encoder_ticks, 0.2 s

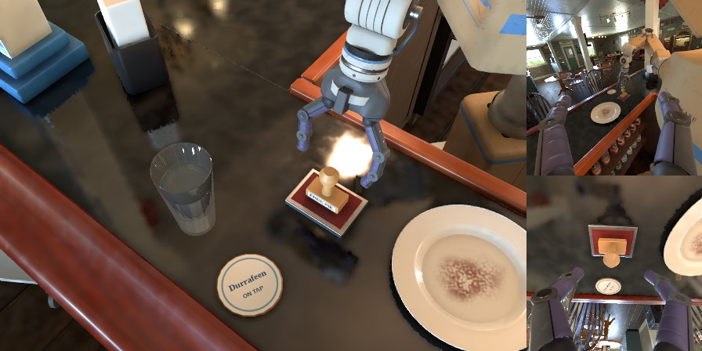R joints 8 124 -3 141 -68 9 97, 253 -480 124, 19 -20 -96, 71 71 0, 91, tips 0 -54 146, 0 54 146. L joints 61 63 -22 132 -35 34 -171, 283 114 387, 2 -100 -7, -99 -1 -11, 126, tips 0 75 146, 0 -74 147. Torso joints 689. Camera 663 -607 696, -57 3 -82, 12 99 -4
2138,3455,2016,3652,1270,2150,3156,91,0,-54,146,0,54,146,2741,2765,1793,3547,1649,2430,107,126,0,75,146,0,-74,147,689

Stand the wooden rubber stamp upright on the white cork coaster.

2119,3427,1993,3662,1273,2098,3159,86,0,-53,146,0,53,146,2741,2765,1793,3547,1649,2430,107,126,0,75,146,0,-74,147,689
